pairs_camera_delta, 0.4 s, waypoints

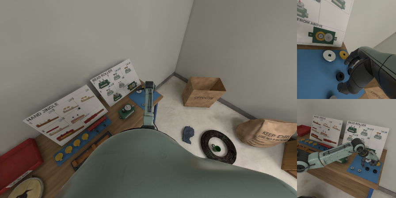R -16 -68 1003, 0 57 82, -1 -82 57, 67, tips 19 13 148, 30 99 150, 8 99 150, -14 49 80. Camera 841, 0 -57 -82

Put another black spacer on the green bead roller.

position x=+0 y=+8 z=+12 grip=-18 thumb thumb_x=+0 thumb_y=+8 thumb_z=+0 index index_x=+0 index_y=-10 index_z=+0 middle middle_x=+0 middle_y=-10 middle_z=+0 ring ring_x=+0 ring_y=+0 ring_z=-1
